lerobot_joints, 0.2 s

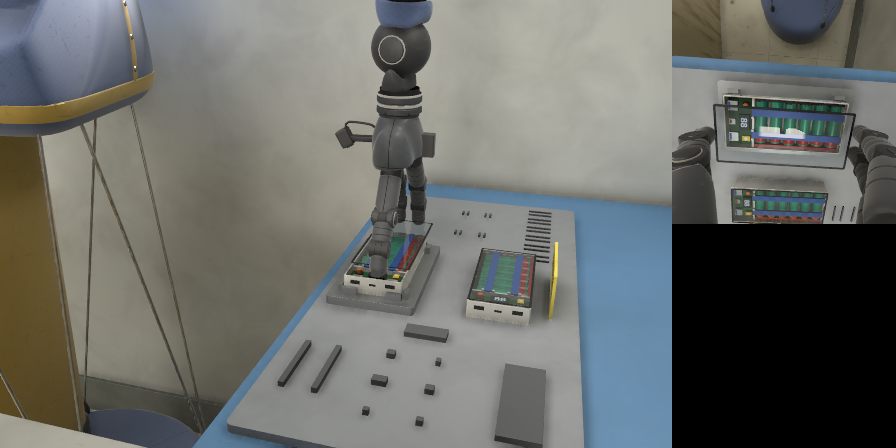R joints 95 38 -110 115 -72 -4 83, 661 -163 74, 0 1 -100, 12 99 1, 152, tips 0 -100 173, 15 97 174, -15 96 174. Torso joints 729. Base. Camera 739 -1048 433, -17 92 -36, 98 18 0
{"j1.pos": 95.3, "j2.pos": 37.8, "j3.pos": -110.4, "j4.pos": 115.4, "j5.pos": -72.5, "j6.pos": -3.9, "j7.pos": 83.2, "grip.pos": 100, "thumb_x.pos": 0.0, "thumb_y.pos": -99.6, "thumb_z.pos": 172.5, "index_x.pos": 15.2, "index_y.pos": 96.6, "index_z.pos": 174.2, "middle_x.pos": -15.2, "middle_y.pos": 96.4, "middle_z.pos": 174.3, "t1.pos": 728.5, "forward.pos": 0.0, "left.pos": 0.0, "turn_left.pos": 0.0}

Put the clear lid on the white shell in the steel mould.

{"j1.pos": 94.6, "j2.pos": 37.6, "j3.pos": -110.4, "j4.pos": 115.1, "j5.pos": -72.0, "j6.pos": -4.2, "j7.pos": 82.9, "grip.pos": 100, "thumb_x.pos": 0.0, "thumb_y.pos": -98.3, "thumb_z.pos": 173.2, "index_x.pos": 15.2, "index_y.pos": 95.0, "index_z.pos": 174.9, "middle_x.pos": -15.2, "middle_y.pos": 94.9, "middle_z.pos": 175.0, "t1.pos": 728.6, "forward.pos": 0.0, "left.pos": 0.0, "turn_left.pos": 0.0}
